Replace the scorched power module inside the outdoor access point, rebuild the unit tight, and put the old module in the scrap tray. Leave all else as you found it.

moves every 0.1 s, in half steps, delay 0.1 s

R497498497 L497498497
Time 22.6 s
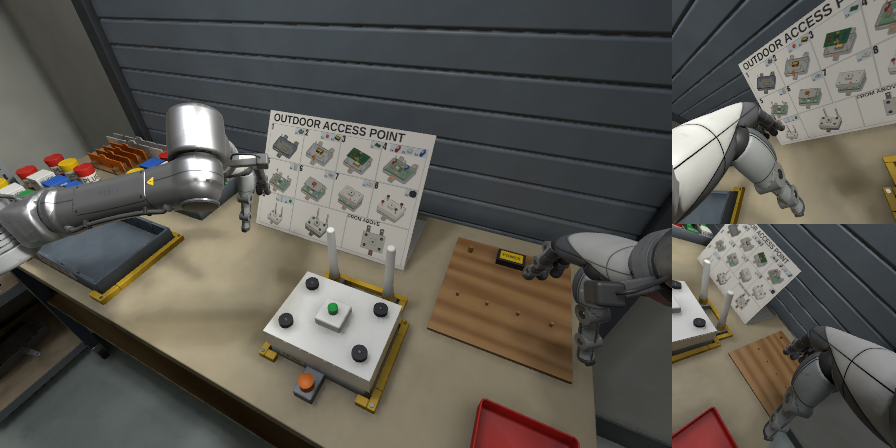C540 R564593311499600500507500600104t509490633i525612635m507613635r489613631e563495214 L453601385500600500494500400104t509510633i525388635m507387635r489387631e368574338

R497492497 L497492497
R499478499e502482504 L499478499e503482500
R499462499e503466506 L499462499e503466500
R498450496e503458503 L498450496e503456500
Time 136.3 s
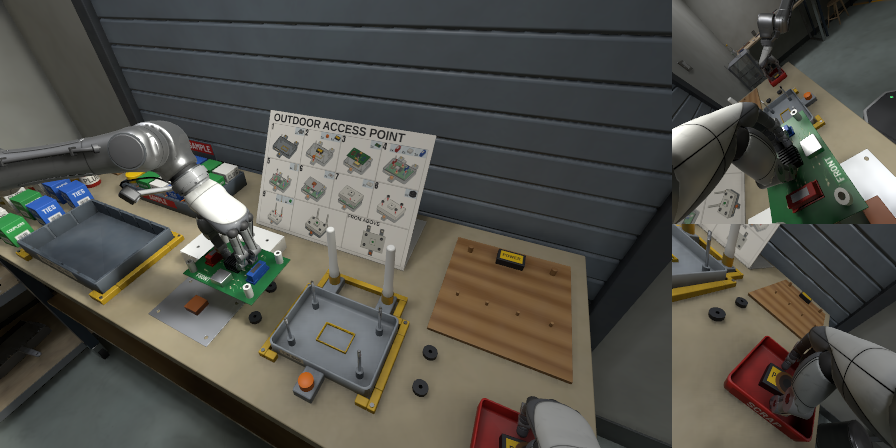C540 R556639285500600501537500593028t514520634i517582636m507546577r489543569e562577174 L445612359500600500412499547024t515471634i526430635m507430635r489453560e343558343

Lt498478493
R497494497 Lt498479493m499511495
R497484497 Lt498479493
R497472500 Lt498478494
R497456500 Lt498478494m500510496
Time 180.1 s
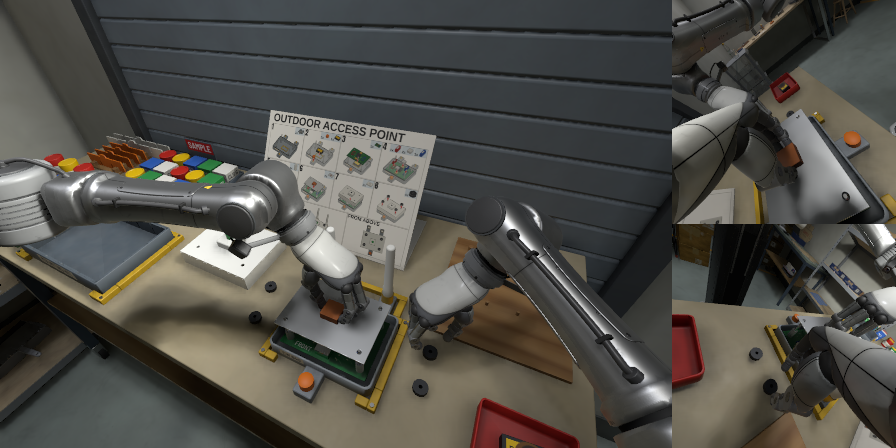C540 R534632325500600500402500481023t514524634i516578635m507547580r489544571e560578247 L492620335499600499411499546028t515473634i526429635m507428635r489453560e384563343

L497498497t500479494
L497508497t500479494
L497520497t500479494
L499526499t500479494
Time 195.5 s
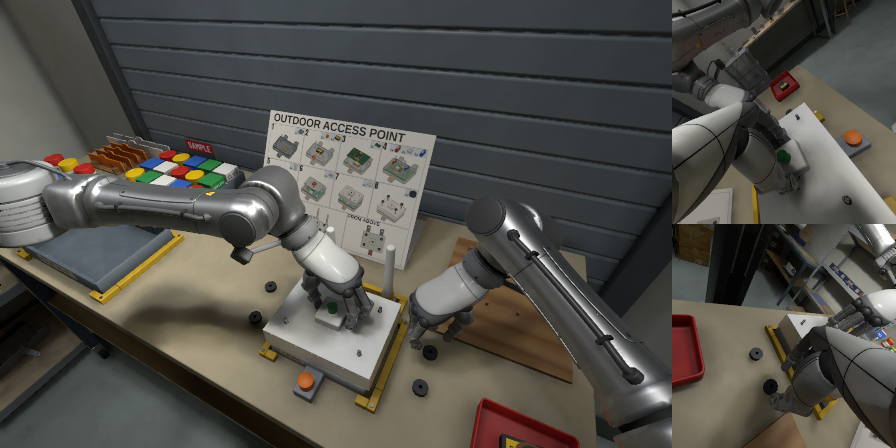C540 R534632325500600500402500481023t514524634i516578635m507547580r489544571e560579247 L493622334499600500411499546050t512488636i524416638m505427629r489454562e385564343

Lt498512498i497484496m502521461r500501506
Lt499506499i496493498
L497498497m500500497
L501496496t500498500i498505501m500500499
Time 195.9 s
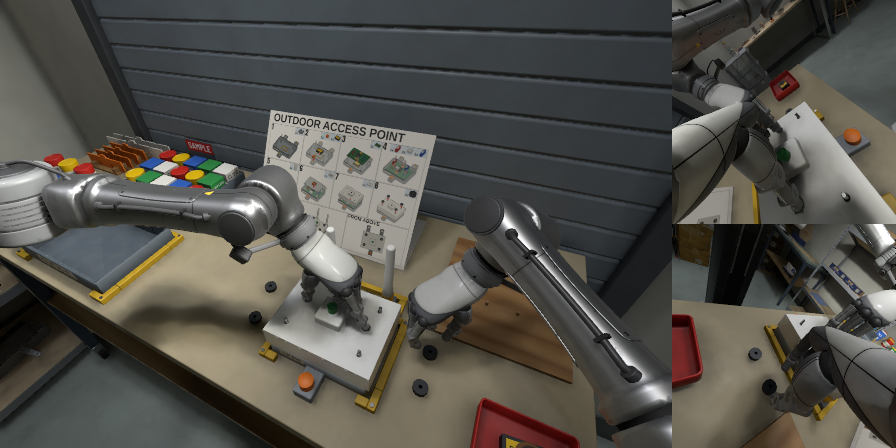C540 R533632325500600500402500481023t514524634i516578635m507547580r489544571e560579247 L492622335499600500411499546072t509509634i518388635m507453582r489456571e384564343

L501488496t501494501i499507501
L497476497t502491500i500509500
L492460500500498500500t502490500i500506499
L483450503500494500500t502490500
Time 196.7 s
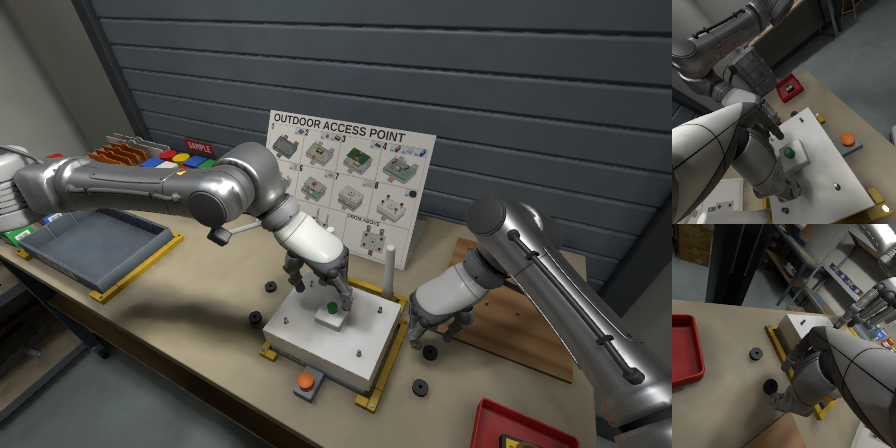C540 R534632325500600500402500481023t514524634i516578635m507547580r489544571e560579247 L485613336499600501409499541045t512491634i516406635m507453581r489456571e376559345

L400500525499488501500t502490500i500511500
L403498525499490501500t501496500i500507500
L409502525500490500500t500496499i501507499m500500499
L416510523500490500500t500504500i500501500
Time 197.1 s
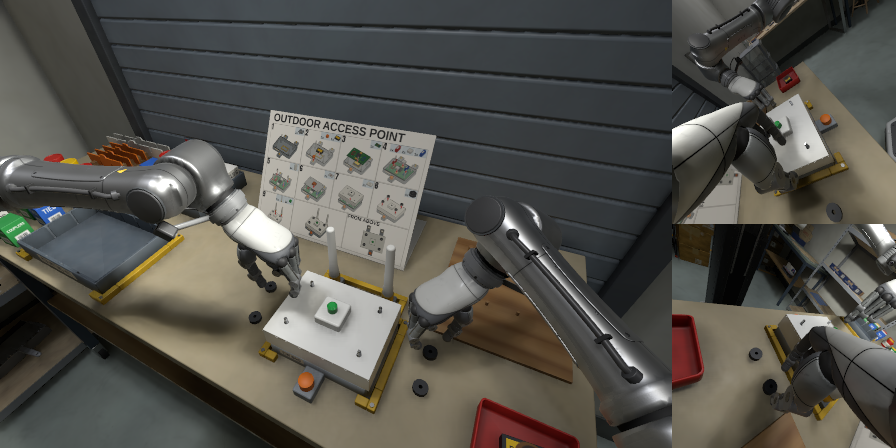C540 R534632325500600500402500481023t514524634i516578635m507547580r489544571e560579247 L465612342500600500406500534027t514479634i516418636m507453581r489456571e355557345

L438532516499490501500t500501500i500503500
L462554508499490501500t500498500
L483568503500490500500t501496500m500500501
R499498499 L494570500500492500500t500494500i500506499m500499500
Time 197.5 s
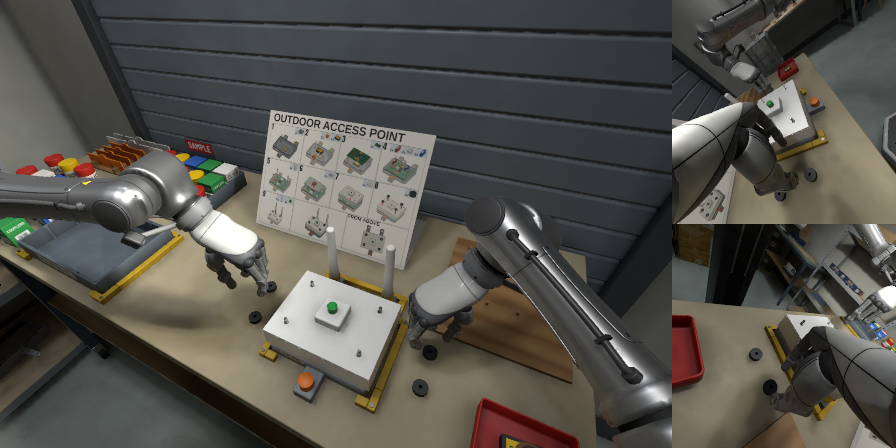C540 R533632325500600500402500481023t514524634i516578635m507547580r489544571e560579247 L451619346500600500403500526026t514480634i517422635m507453580r489456571e341561342

L499554499500494500500t501484497i501517496m500500497r500500497
L499532499t500499500i499499500m500500501r500500501
L498514496i499494501m500500501r500500501
L498504496e504498501
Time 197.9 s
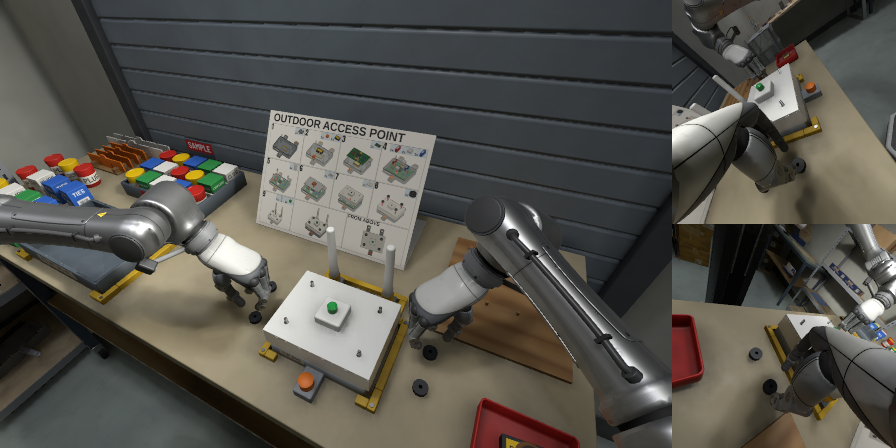C540 R534632325500600500402500481023t514524634i516578635m507547580r489544571e560578247 L451631347500600499402500521010t516469632i517432633m507453578r489456570e341568340

hold
hold
hold
hold
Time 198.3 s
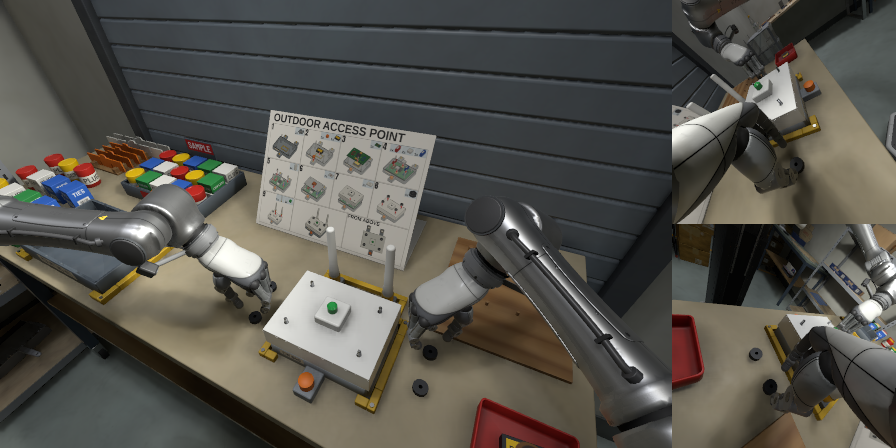C540 R534632325500600500402500481023t514524634i516578635m507547580r489544571e560578247 L451632346500600500402500522022t514476634i516423635m507453580r489456571e341568341

hold
R497508497 L499506499
R497520497 L497514500
R496528499 L499520501
R496528499 L499522501503498500500
R497526497 L497522500
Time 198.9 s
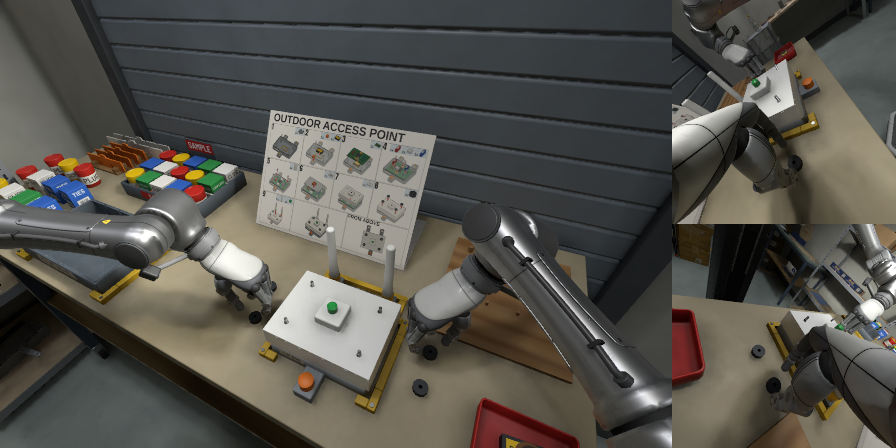C540 R533636325500600500402500481023t514524634i516578635m507547580r489544571e559580247 L451635347500600500402500522022t514476634i516423635m507453580r489456571e341570340

R497520497 L499520499500500500500
R497510497 L499518499
L499514499
L499506499
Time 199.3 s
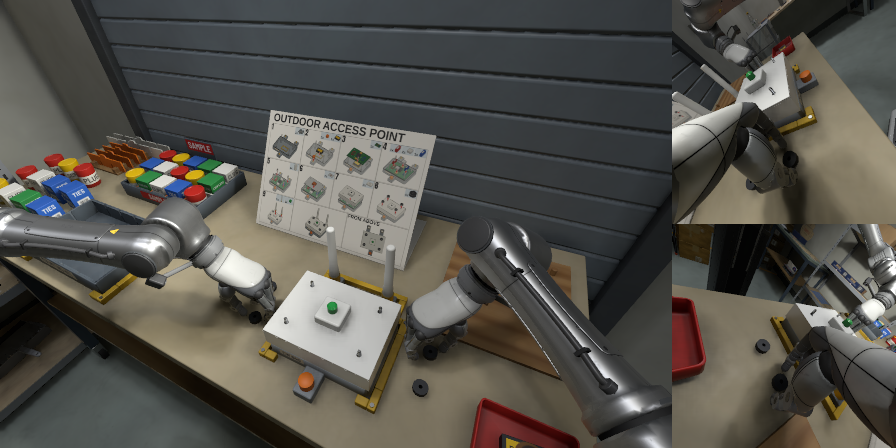C540 R533641324500600500402500481023t514524634i516578635m507547580r489544571e558583247 L451640347500600500402500521022t514476634i516423635m507453580r489456571e342573340

hold
hold
Rt501503500i500497500 Lt500497500i500503500
Rt501505500i500496500 Lt501496500i500504500
Ri500496500 Li500504500
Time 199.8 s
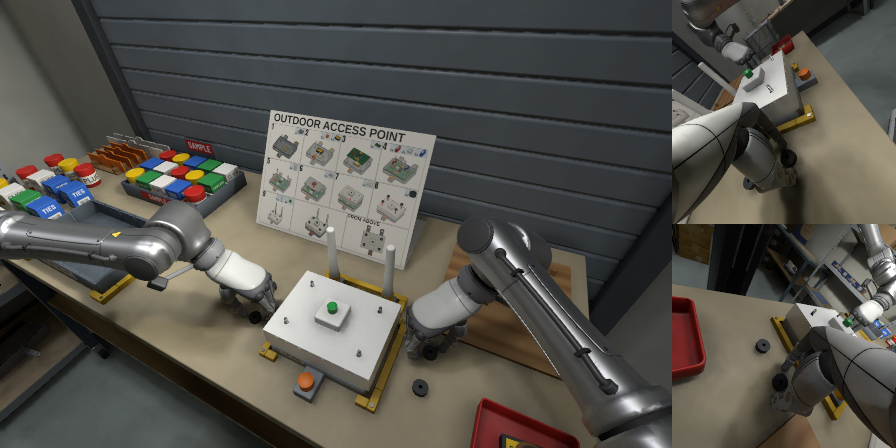C540 R533641324500600500402500481021t514525634i516577635m507547580r489544571e558583247 L451641347500600500402500521020t514474634i516424635m507453580r489456571e342573339

Rt501504500i500496500 Lt501497500i500504500
Rt501503500i500496500 Lt500497500i500504500
Rt501503500i500495500 Li500504500
Rt501503500i500495500 Lt500497500i500505500
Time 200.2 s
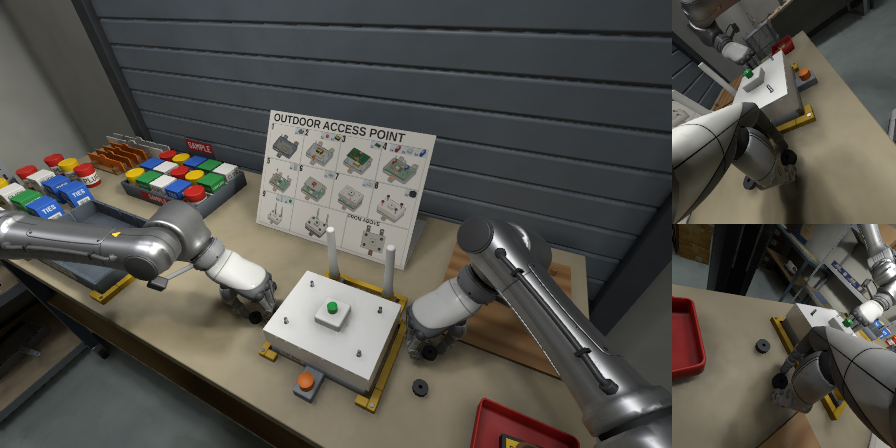C540 R533641324500600500402500481014t515530634i517573635m507547580r489544571e558583247 L451641347500600500402500521013t515470634i516429635m507453580r489456571e342573339

Rt501503500i500495500 Li500505500
Rt500503500i500495500 Lt500501500i500501500
Rt499500500i500498499 Lt500496499i501505498m500500499r500500499
Rt500505499i501493498m500500499r500500499 Lt501490498i502509497m500500497r500500497
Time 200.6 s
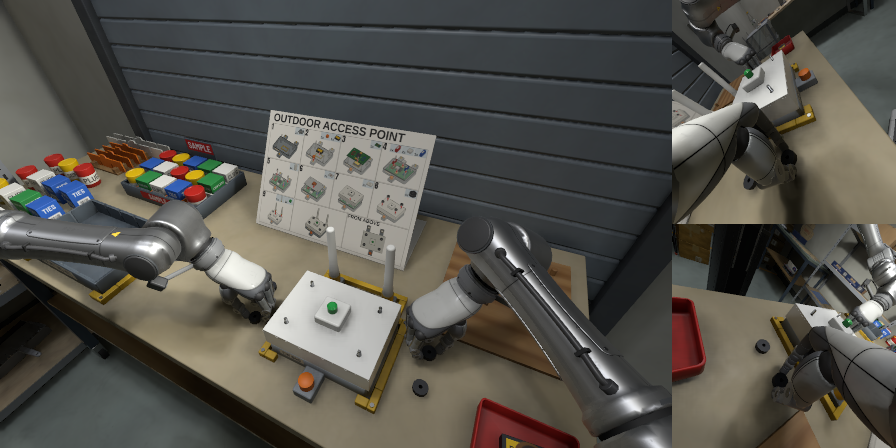C540 R533641324500600500402500481010t515532634i516570636m507547580r489544571e558583247 L451640347500600500402500521012t515470634i516431636m507453580r489456571e342573339

Rt501511497i502489497m500500496r500500497 Lt501485496i502513496m500500496
Rt501515496i502487496 Lt501486496r500500497
Rt501514496m500500497r500500497 Lt501487496m500500497r500500497
R499492499t501514496i501487496m500500497r500500497 L497494497t501487497m500500497r500500497
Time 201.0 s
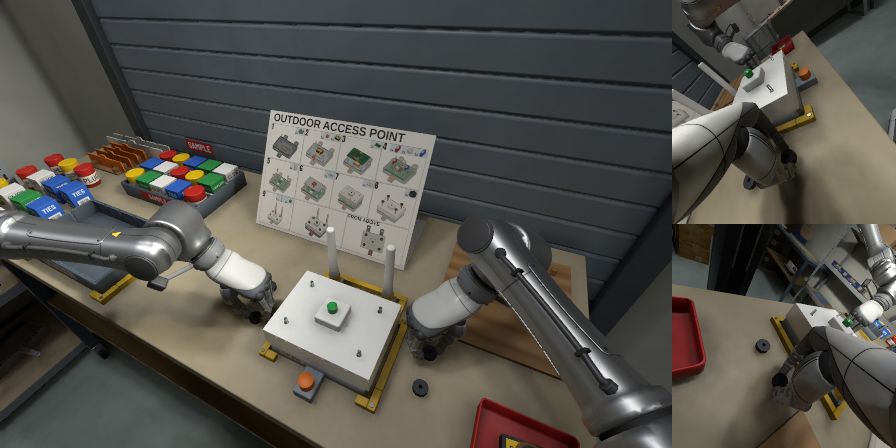C540 R533641324500600500402500481009t516533634i517568635m507547576r489544569e558583247 L451641347500600500402500521009t516468633i517432635m507453576r489456568e342573339

R499482499t501514496m500500497r500500497 L497484497t501488497i502513496m500500497r500499497
R499466499t501514496i502487496m500500497r500500497 L499468499t501488497m500500497r500499497
R499446499t501514496m500500497r500501497 L499448499t501488497m500500497r500499497
R499428499t501514496m500500497r500501497 L497430497t501488497m500500497r500499497
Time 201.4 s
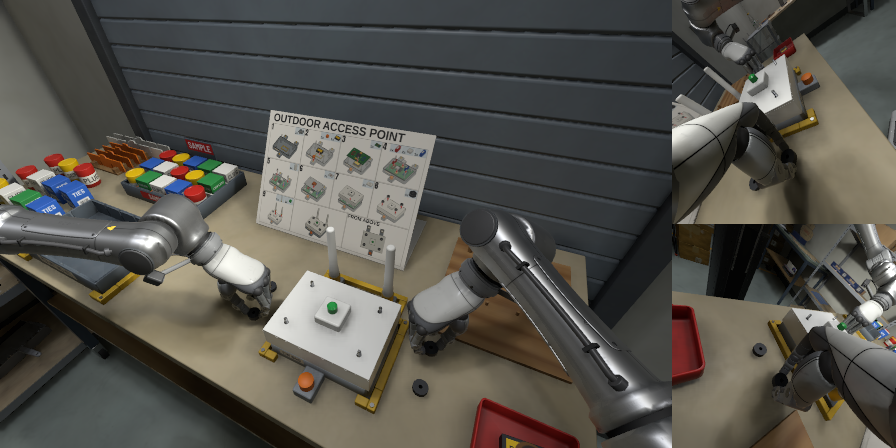C540 R533636324500600500402500481009t516533634i517568635m507547573r489544565e559581246 L451636347500600500402500521009t516468634i517432635m507452572r489455564e342571340

R497414497t501514496m500500497r500501497 L497416497t501488497i501513496m500500497
R490416502t501514496m500500497e509458514 L504418493t501487497m500499497r500499498
R481426509t501514496m500501498r500501498 L515426490t501487496
R464444518t501514496m500501498 L532446480t501487496r500499499e532470513
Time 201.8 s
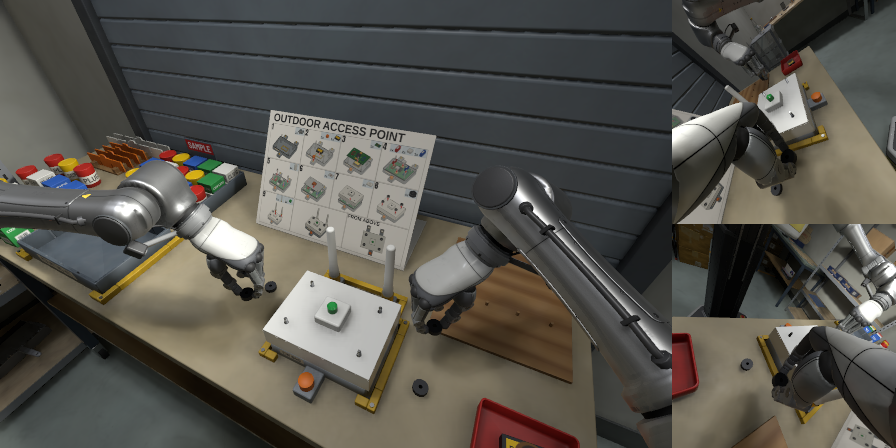C540 R532619325500600501402500481009t516533634i517568635m507547569r489545561e562573247 L452619346500600501402500521009t516468634i517432635m507452568r489454561e341562342

R444468530t501514496r500502499 L551468471t501487496
R433486536t501514496 L562486465t501488497
R431496536t501514496 L565496462t501488497
R437498532500500500500t501514496 L555498464t501488497
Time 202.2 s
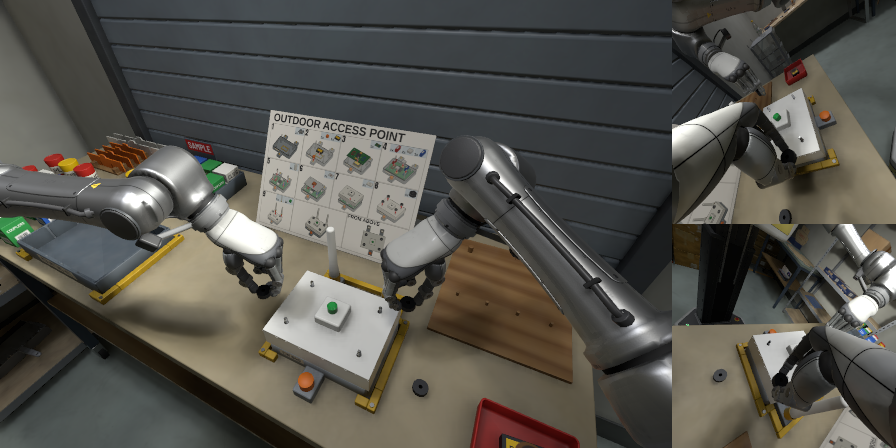C540 R520613332500600500402500481009t516533634i517568635m507548568r489547560e559571254 L464613340499600500402500521009t516468634i516432635m507451568r489453560e350559344

R453498524t501514496 L540498472t501487496
R468502514t501514496 L525502482t501487496
R485506505t501514496 L511506491t501487496
R494508500t501514496 L501508496t501488497
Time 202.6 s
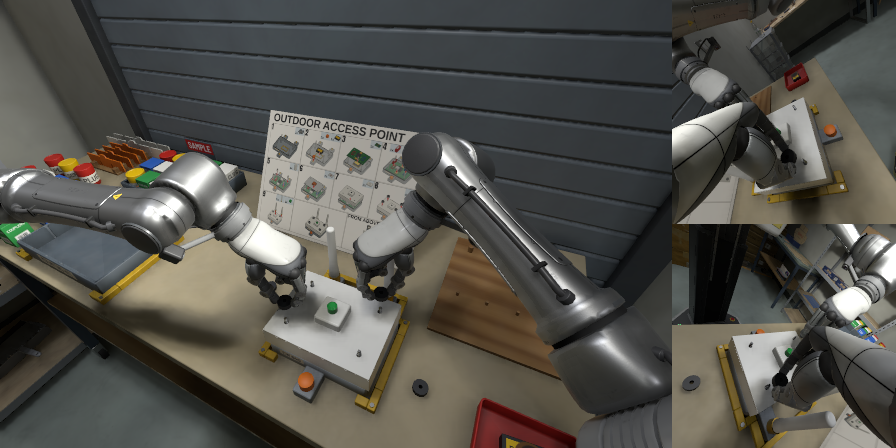C540 R512614337500600500402500481009t516533634i517568635m507548568r489547560e554573261 L472614335500600500402500521009t516468633i516432635m507451568r489453560e360561345

R496508499t501514496 L498510496t501488497
R497506497t501514496 Lt501488497
Rt501514496 L497502500t501487496
Rt501514496 Lt501487496
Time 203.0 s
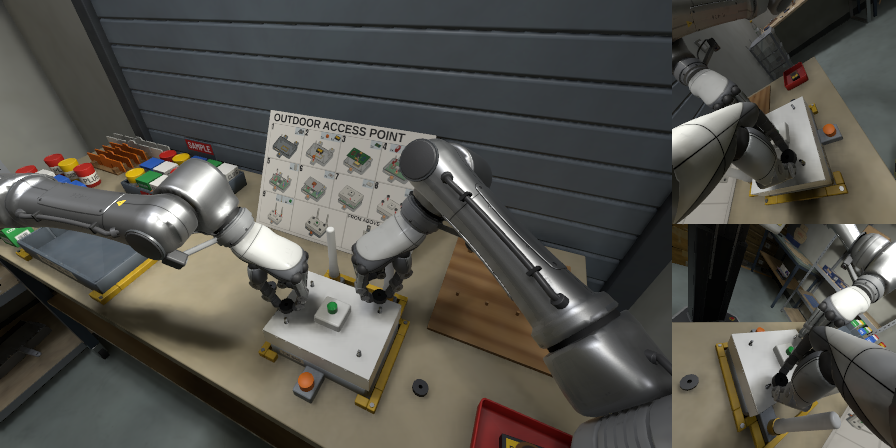C540 R511615337500600500402500481009t516533634i517568635m507548568r489547560e554574261 L472615335500600500402500521010t516468634i517432635m507451568r489453560e360562345

Rt501514496 Lt501487496
Rt501514496 Lt500488497
Rt501514496 Lt500488497
Rt501514496 Lt500488497
Rt501514496 Lt500487496
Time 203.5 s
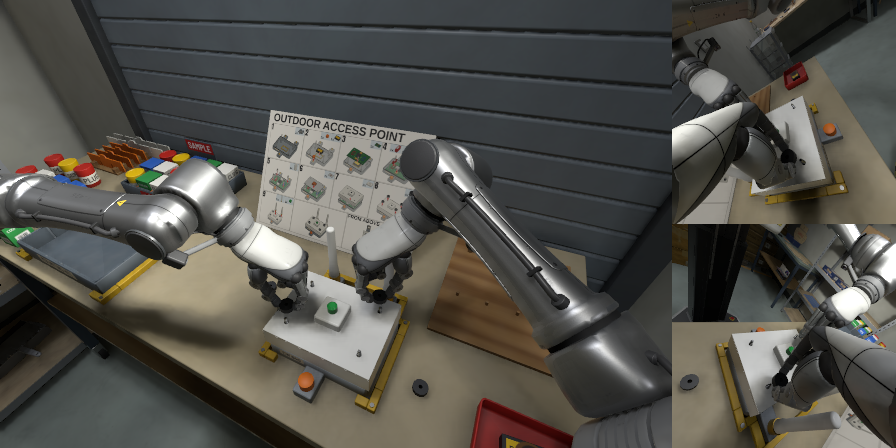C540 R512615337500600500402500481009t516533634i517568635m507548568r489547560e554574261 L472616335500600500402500521010t516468634i517432635m507452568r489453560e360562345

Rt501514496 Lt500487496
Rt501514496 Lt500487496
Rt501514496 Lt500488497
R498502496t501514496 L497500494t500488497
R500508494t501514496 L495504490t500488497
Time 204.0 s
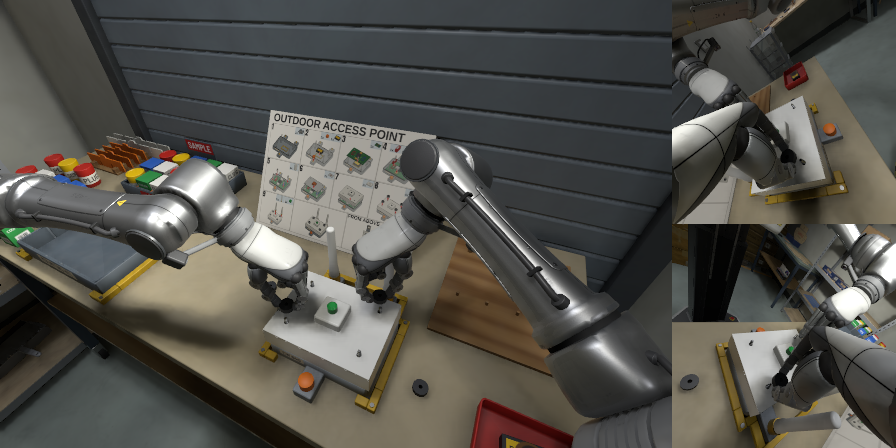C540 R512615337500600500402500481009t516533634i517568635m507548568r489547560e554574261 L472616335500600500402500521009t516468633i516432635m507452568r489453560e360562345

R501510493t501514496 L494508489t500487496
R500510494t501514496 L494508489t500487496
R498510496t501514496 L495508490t500487496
R497510497t501514496 L497510494t500488497
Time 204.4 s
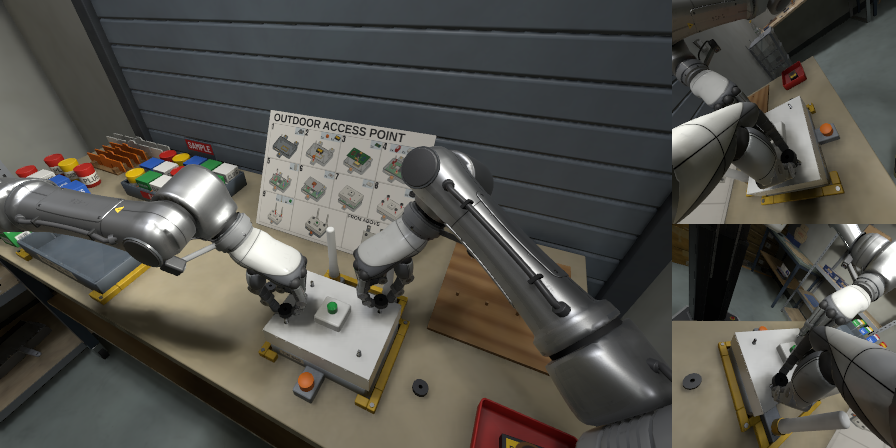C540 R512618336500600500402500481009t516533634i517568635m507548568r489547560e554575260 L471617333500600500402500521009t516468633i516432635m507452568r489453560e359564345

R499510499t501514496 L497510497t500488497
R499510499t501514496 L497508497t500488497
R497506497t501514496 L497508497t500487496
Rt501514496 L499508499t500487496
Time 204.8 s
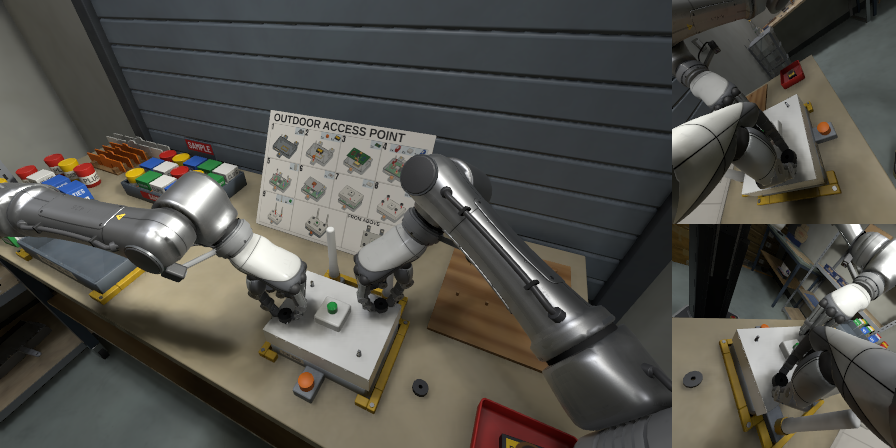C540 R512620336500600500402500481009t516533634i517568635m507548568r489547560e554576260 L471619333500600500402500521010t516468634i517433635m507452568r489453560e359565344

Rt501514496 L499504499t500487496
Rt501514496 Lt500487496
Rt501514496 Lt500487497
R499498499t501514496 Lt500487497
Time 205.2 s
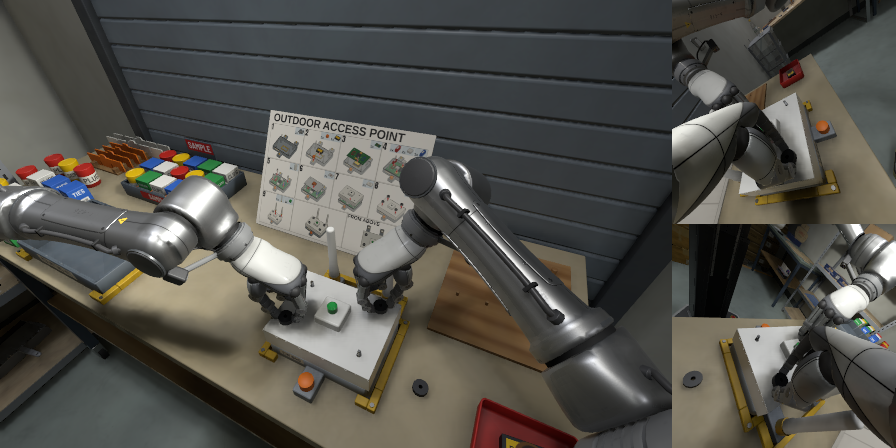C540 R512621336500600500402500481009t516533634i517568635m507548568r489547560e554577260 L471621333500600500402500521010t516468633i517433635m507452568r489453560e359566344

Rt501514496 Lt500487497
R499500499t501507498i501493498 L499500499t500493498i501506498
R497502497t500501500i500499500 L499504499t500500499i500499500
R497502497t500499500i500501500 L499504499
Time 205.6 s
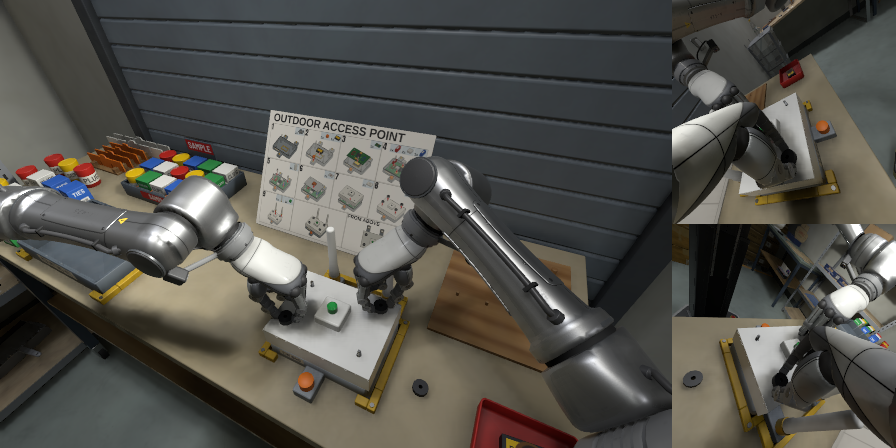C540 R512621336500600500402500481009t516533634i517568635m507548568r489547560e554577260 L471621333500600500402500521010t515468634i517433635m507452568r489453560e359566344

Lt500500499i500499500
R500500492t500499500i500501500 L500502506i500499500
R501500476i500501500 L504502520t500501500i500499500
R507500471t500498500i500502500 L494500527i500499500
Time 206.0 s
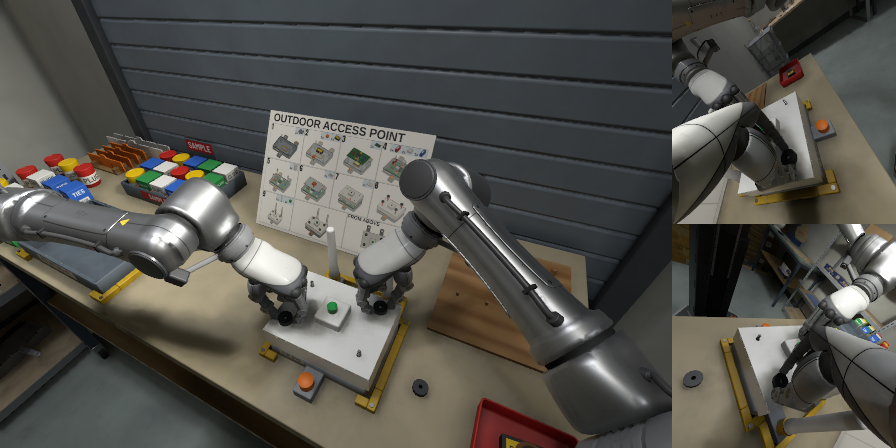C540 R512622335500600500402500481012t515531634i517570635m507548568r489547560e554577259 L471622333500600500402500521013t515470633i517431635m507452568r489453560e359567344

R521500481 L475498524i500498500m500500502r500501502
R520498513m500499505r500498505 L467498494t500500501i500498500r500502505
R506498558m500498508r500497507 L473500444t500500501i500498500m500501507r500503507e481506496
R478498562i499500500m500498508r500497507 L502500428m500501504r500502507
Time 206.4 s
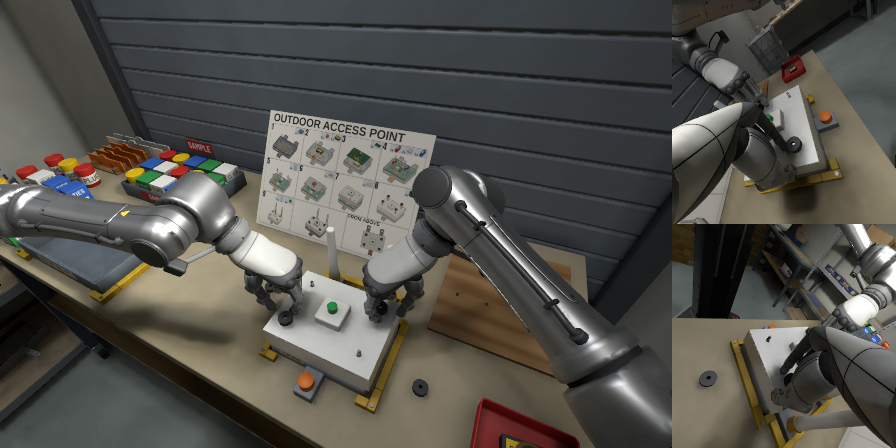C540 R516622333500600500402500481015t515529634i517572636m507548569r489546561e556577257 L468622337500600500402500521015t515471633i516428635m507452569r489455562e356566344

R452496531i499490498m500500505r500499504 L539502446i502510499m500500506
R450498478i500494499r500500502e503506494 L555500497500502500500i501505500m500500502
R475498433501500499500i500499500m500501502r500500502e528506455 L540498548i500501500m500499503r500500502
R513498433m500500502r500500502e532502448 L501494569m500500502
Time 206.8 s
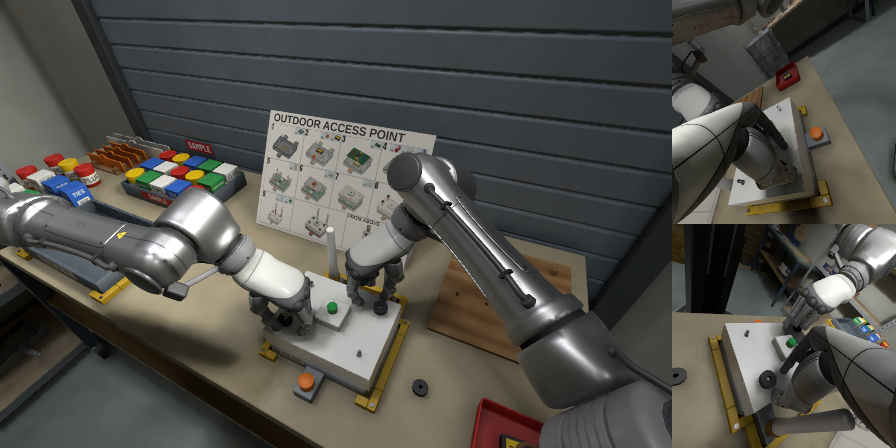C540 R508622339500600500402500481014t515529634i517572635m507546577r489544568e551577263 L474623328500600500402500521019t514475635i517428635m507452576r489457569e362568344

R545502466t502513498m500500502 L459498550t502485498i500505499m499501504
R546500518t502513498 L441500499t500496499i499499500m499500502r500500501
R521496563t501503500r500500501 L457498446m500500502
R482496563m500500501 L496498431
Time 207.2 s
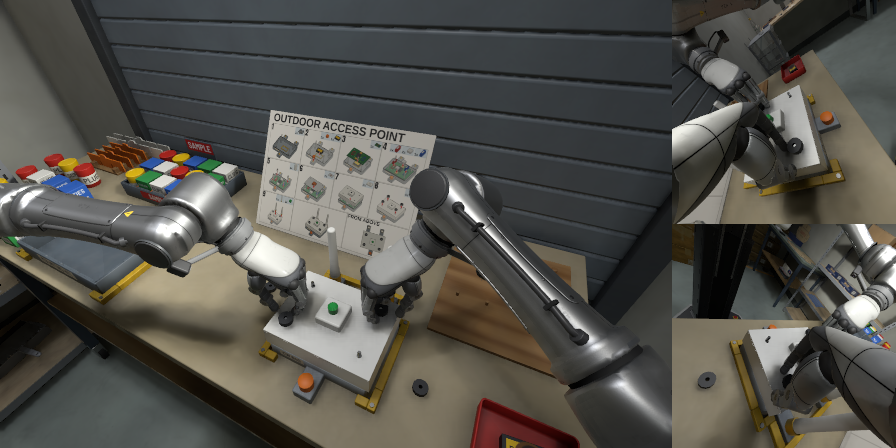C540 R515622333500600500402500481015t515529634i517574636m507547579r489544570e556577257 L469622337500600501402500521012t515469634i516429635m507453579r489457571e356566344

R453496527t499498500i499490498 L540502445i502510499
R450498475t500499500i500495499 L556500495i501506499m500500501
R475498433t500499500i500499500 L540498548i500502500
R512498434 L501496569t501495500i500501500
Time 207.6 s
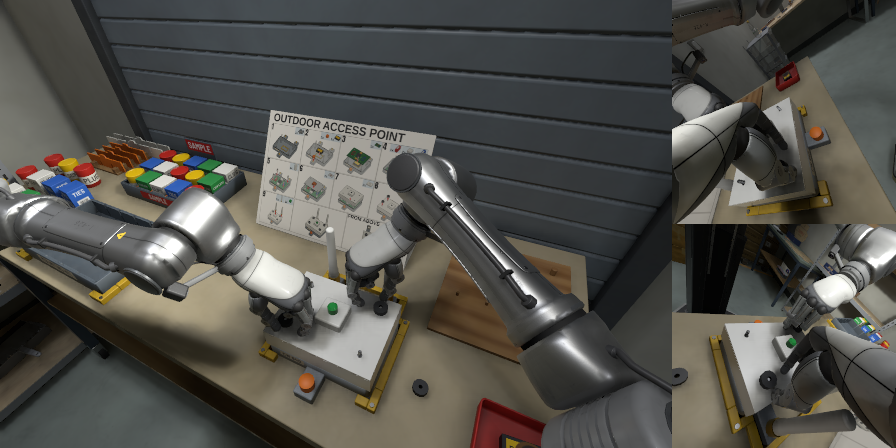C540 R508622339500600500402500481014t515528634i516572635m507546580r489544571e551577263 L474623328500600500402500522019t514476634i516427635m507453580r489457571e362568344

R544502467t502513499 L459496550t502487499i500499500
R547498520t502513499 L442500501t501493499
R521496563t501504500 L456498448t500499500
R484496561t500500499 L496498431
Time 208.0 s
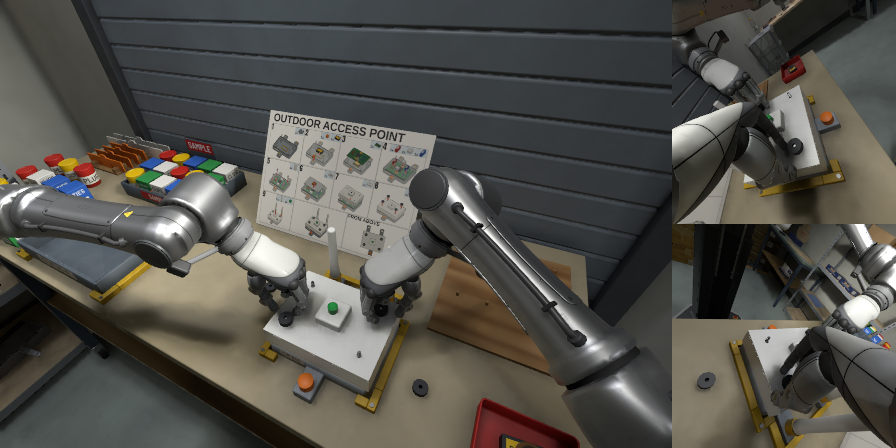C540 R515622333500600500402500481015t515529634i517574636m507546580r489544571e555577257 L469622337500600501402500522014t515470634i516427635m507453580r489457571e356566344

R453498527t500498500e477498536 L542502449i502511499e554508501
R450498478i500495499 L557498498i501507499
R476498434i500499500 L539496550i500502500
R512498434 L500496568
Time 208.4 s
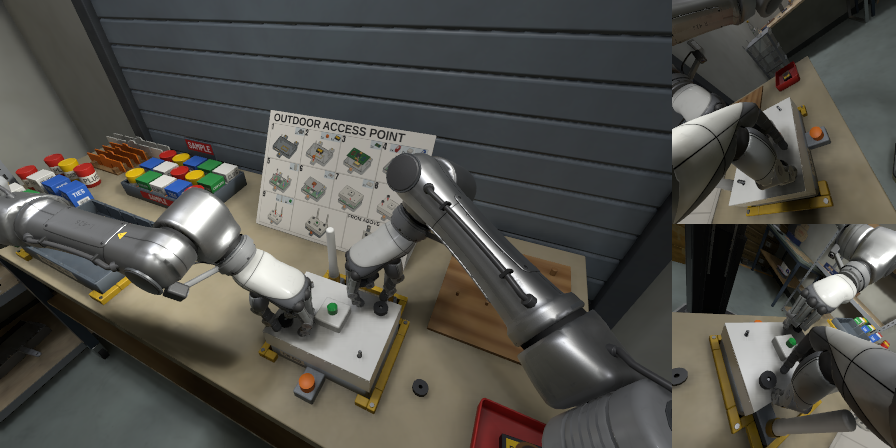C540 R508622339500600500402500481015t515529634i516572635m507546580r489544571e552577263 L474623328500600500402500522019t514476635i517428635m507453580r489457571e363568344

R545502466t502513498 L458498548t502487498i499499500
R547498517t502513498 L442500501t501494499
R521496563t501504500 L457498446t500499500
R482496563t500500501 L496498431
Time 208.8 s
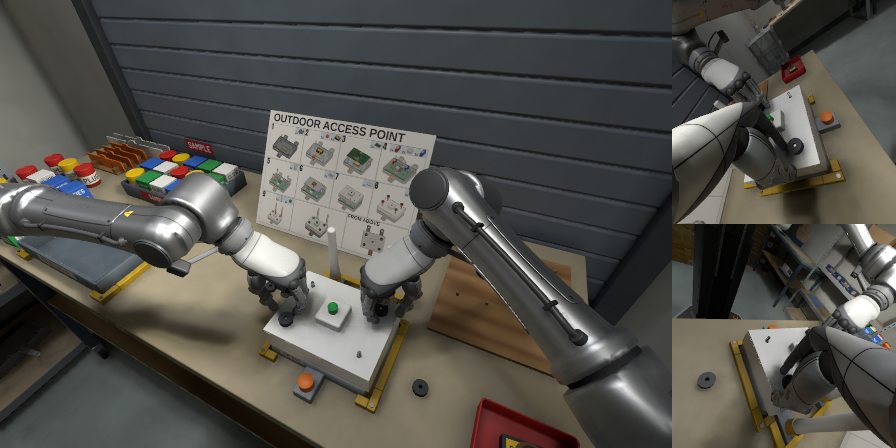C540 R515622333500600500402500481015t515529634i517574636m507547580r489544571e556577257 L469622337500600500402500522014t515470634i516427635m507453580r489457571e356566344

R453496527i499490498 L541502448i502511499
R450498478t500498500 L557498498i501506499
R475500433i500499500 L540498548i500502500
R513498433i500501500e533500446 L501496569
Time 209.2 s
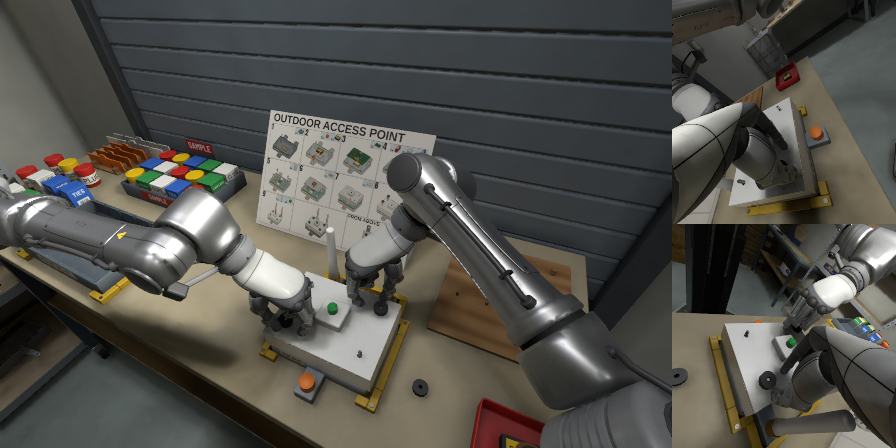C540 R508622339500600500402500481014t515529635i516571635m507547580r489544571e551578263 L474622328500600500402500522019t514476635i516428635m507453580r489457571e362568344

R545500466t502513498e523490469 L459496547t502487498i500499500
R547498520t503513498 L442500501t501494499
R521496563t501504499 L456500448t500499500i500499500
R484498561t500500501 L496498434
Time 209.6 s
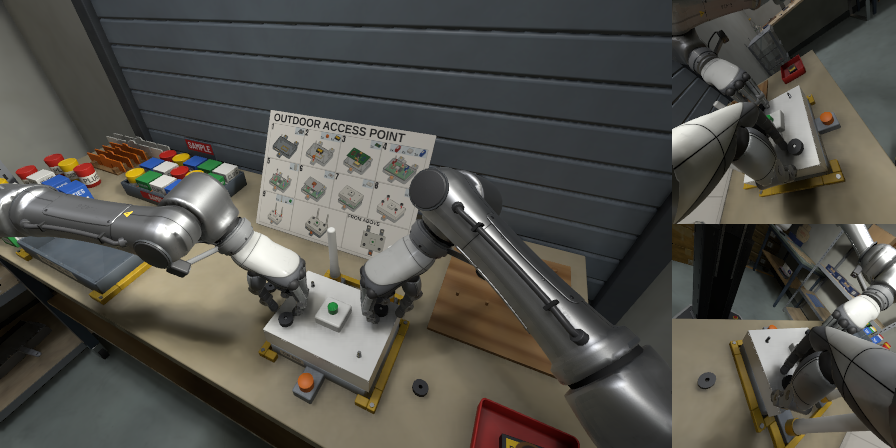C540 R515622333500600500402500481015t515529634i517574635m507547580r489544571e556577257 L469622336500600501402500522014t515470634i516427635m507453580r489457571e356566344

R454498529i500490499 L541502448t500501500i502511499
R450498478 L556498495i501507499
R475498433i500499500 L540498548i500502500
R512496434 L501496569i500499500e500474506
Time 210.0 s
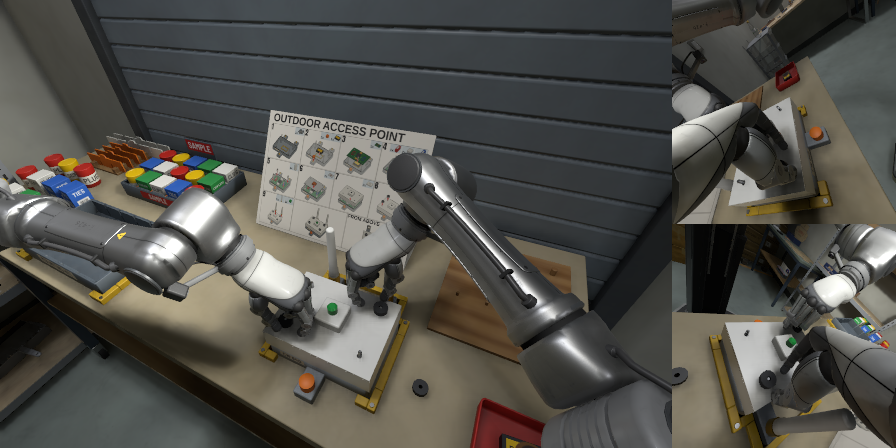C540 R508622339500600500402500481014t515529635i517572635m507546580r489544571e551577263 L474622328500600500402500522019t514475635i517428635m507453580r489457571e362569344

R545500466t502513498 L459496550t502487499
R549500518t502513498 L441500502
R521498563t501504499 L456500448t500499500
R482496563t500499500 L496498431i500501500
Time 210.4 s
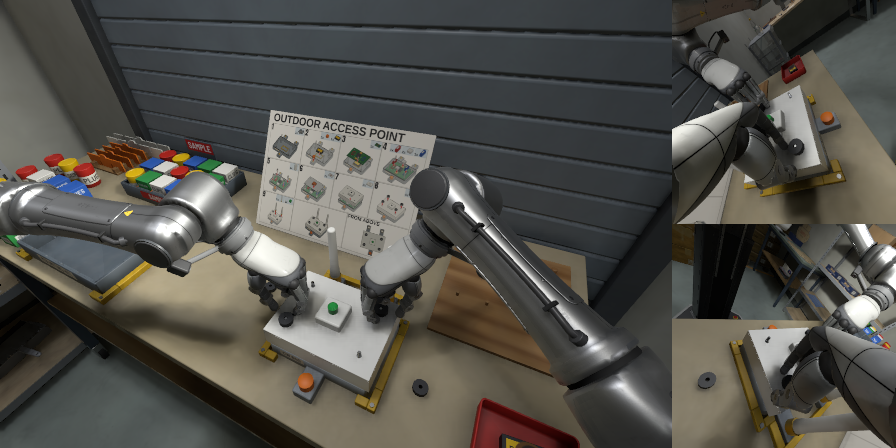C540 R515622333500600500402500481015t515529634i517573636m507547580r489544571e556577257 L469622337500600500402500522014t515470634i517427635m507453580r489457571e356565344

R453496530t500498500 L541502448i502511499
R454498479i500495499e501504496 L552498497i501507499
R489498438i500499500 L526498549i500501500
R514498447 L498496555
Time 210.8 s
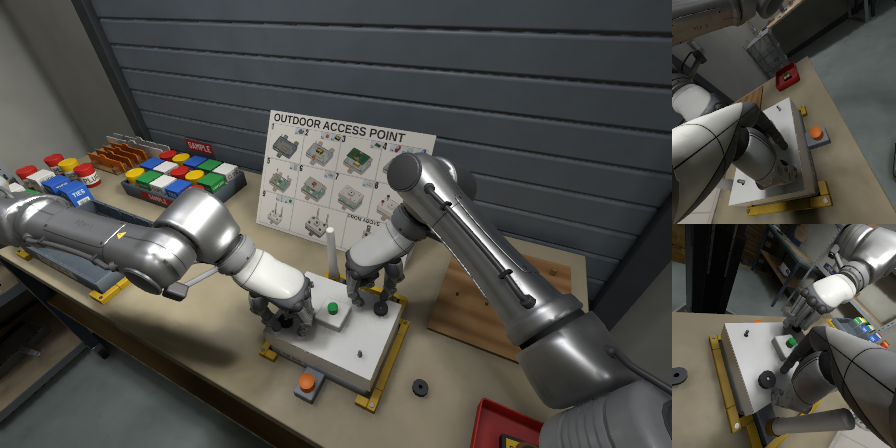C540 R508622339500600500402500481014t515529634i516572635m507546580r489544571e551577263 L473622328500600500402500522018t514475635i517428635m507453580r489457571e362568344

R517500491t502509499 L483496512t501491499
R509498519t502508499 L480498484t501495499
R499498516 L485498486t501498500
Rt500501500
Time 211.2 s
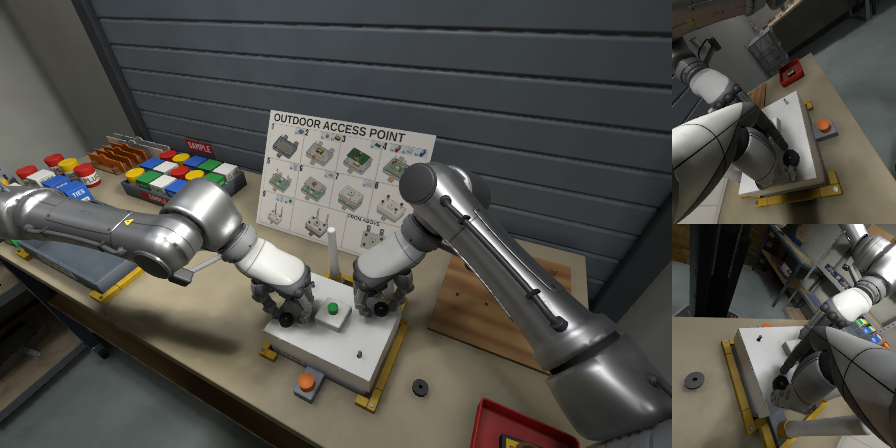C540 R512622335500600500402500481015t515528634i517573635m507546580r489544571e554577259 L472622333500600500402500522015t515471634i517428635m507453580r489457571e360566344

hold
Lt500501500
R500498489 L499500507
R502498474 L501500523
